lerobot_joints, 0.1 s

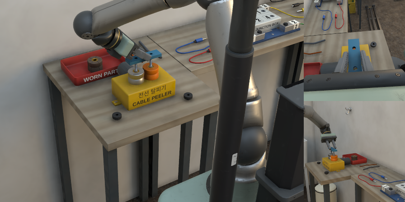R joints 13 24 51 104 -55 101 -38, 460 48 148, 0 -78 -63, -100 0 0, 29. Torso joints 390. Camera -680 709 911, 70 -42 -58, -51 -86 1
{"j1.pos": 12.6, "j2.pos": 24.2, "j3.pos": 51.1, "j4.pos": 104.2, "j5.pos": -54.5, "j6.pos": 101.4, "j7.pos": -38.5, "grip.pos": 27, "t1.pos": 390.5}

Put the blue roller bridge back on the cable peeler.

{"j1.pos": 12.6, "j2.pos": 24.3, "j3.pos": 51.1, "j4.pos": 104.5, "j5.pos": -54.6, "j6.pos": 101.2, "j7.pos": -38.3, "grip.pos": 0, "t1.pos": 390.6}
